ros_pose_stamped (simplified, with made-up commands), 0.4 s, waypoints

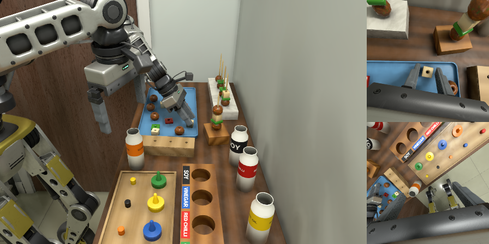R 497 -100 261, 1 9 -100, -24 -97 -9, 110. L 556 266 35, 57 2 -82, 4 -100 0, 35. Base. Camera 743 -558 551, -21 82 -53, 97 25 0
right_pose: {position: {x: 0.4971, y: -0.0996, z: 0.2607}, orientation: {x: -0.992, y: 0.122, z: 0.000, w: 0.046}}
right_gripper: {position: 0.1100}
left_pose: {position: {x: 0.5564, y: 0.2659, z: 0.0352}, orientation: {x: -0.954, y: -0.020, z: -0.300, w: 0.006}}
left_gripper: {position: 0.0353}
base: {forward: 0.0000, left: 0.0000, turn_left: 0.000}

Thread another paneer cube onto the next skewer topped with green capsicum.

right_pose: {position: {x: 0.4971, y: -0.0997, z: 0.2608}, orientation: {x: -0.991, y: 0.122, z: 0.000, w: 0.046}}
left_pose: {position: {x: 0.5565, y: 0.2658, z: 0.0218}, orientation: {x: -0.954, y: -0.019, z: -0.300, w: 0.006}}
